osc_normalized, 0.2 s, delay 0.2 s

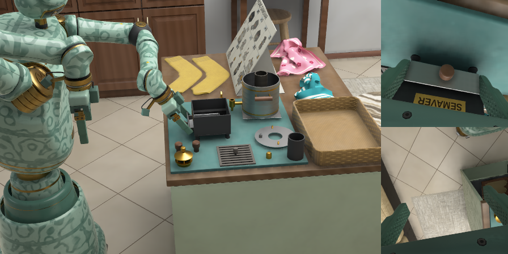R 268 -392 285, 0 0 -100, 0 100 0, 110. L 558 -11 54, 57 0 -82, 2 100 1, 100. Base. Camera 470 -1680 1024, 5 86 -51, 100 -8 -4

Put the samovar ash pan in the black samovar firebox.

[0.000, 0.000, 0.000, 0.000, 0.000, 0.000, -1.00, -0.010, 0.000, 0.001, -0.001, -0.004, 0.002, -1.00, 0.000, 0.000, 0.000]
